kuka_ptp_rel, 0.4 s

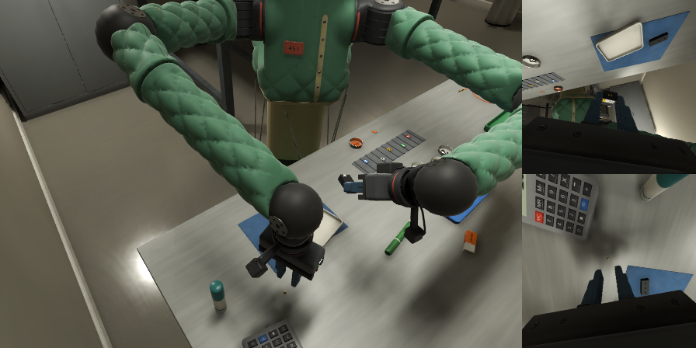R joints 110 21 -118 78 -67 74 81, 918 -58 862, 0 0 -100, -52 -86 0, 22. L joints 90 36 -82 86 137 -97 69, 763 78 960, -59 -44 -68, 31 -90 32, 24. Torso joints 486. Camera 1254 -93 1496, -70 -4 -72, -5 100 -1

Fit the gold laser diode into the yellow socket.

R: PTP_REL {A1 -0.93, A2 -0.34, A3 -0.95, A4 -0.10, A5 -0.34, A6 -1.42, A7 5.37}
L: PTP_REL {A1 -0.01, A2 -0.03, A3 0.00, A4 -0.05, A5 0.00, A6 -0.02, A7 -0.01}
L: GRIP(0.0)
